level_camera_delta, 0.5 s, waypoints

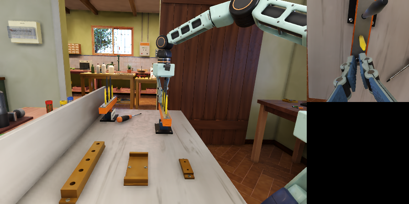R 52 174 840, 0 100 0, -91 0 -42, 8. Base. Camera 293, 1 22 98, 100 -3 0

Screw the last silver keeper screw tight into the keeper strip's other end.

R500508499499621500497 B500500500
